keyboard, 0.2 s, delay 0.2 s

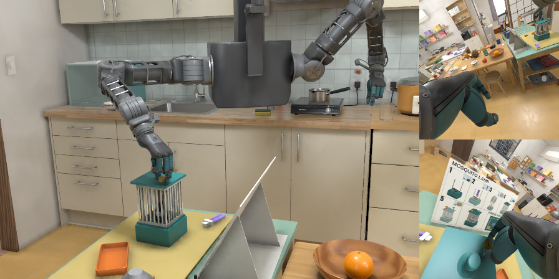R -155 415 1265, 0 100 0, 71 0 -71, 13, tips 15 27 124, 15 65 125, 7 44 74, -10 40 66. L 703 313 1930, -17 98 1, 6 0 100, 23, tips 15 -20 124, 15 -73 125, 7 -43 74, -10 -40 66. Base. Camera 644, -1 23 97, 100 3 0

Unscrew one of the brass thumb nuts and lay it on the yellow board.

R> q20 x13 index 0 -1 -1 middle 0 0 -2 ring 0 0 -2
